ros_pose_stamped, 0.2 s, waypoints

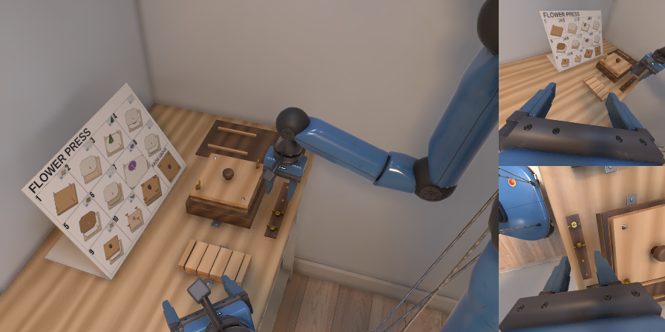R 444 -230 899, 9 -1 -100, 100 -3 9, 46. L 470 206 1073, 61 -61 -50, -71 -70 0, 94. Base. Camera 265 556 1757, 23 -68 -69, -95 -31 0
right_pose: {position: {x: 0.4435, y: -0.2304, z: 0.8988}, orientation: {x: 0.717, y: 0.696, z: 0.029, w: 0.033}}
right_gripper: {position: 0.0457}
left_pose: {position: {x: 0.4704, y: 0.2058, z: 1.0735}, orientation: {x: 0.800, y: -0.332, z: 0.461, w: 0.193}}
left_gripper: {position: 0.0940}
base: {forward: 0.0000, left: 0.0000, turn_left: 0.000}

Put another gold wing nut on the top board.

right_pose: {position: {x: 0.4429, y: -0.2285, z: 0.8668}, orientation: {x: 0.711, y: 0.703, z: 0.007, w: 0.007}}
left_pose: {position: {x: 0.4717, y: 0.2058, z: 1.0727}, orientation: {x: 0.800, y: -0.334, z: 0.460, w: 0.192}}
base: {forward: 0.0002, left: -0.0005, turn_left: 0.001}
